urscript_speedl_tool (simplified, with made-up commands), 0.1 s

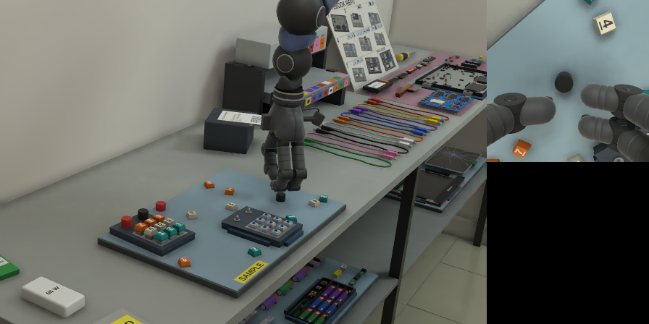R 114 599 1398, -2 100 0, 32 1 -95, 20, tips 0 -22 159, 15 20 160, -15 20 160. Base. Camera 654, 3 37 93, 100 -7 0

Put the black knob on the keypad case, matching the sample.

speedl(in_tool([0.003, -0.001, 0.024, 0.00, 0.00, 0.00]), a=5)
rq_move(222)
set_thumb([0.000, 0.000, 0.000])
set_index([0.000, 0.000, 0.000])
set_middle([0.000, 0.000, 0.000])
set_base([0.000, 0.000, 0.00])
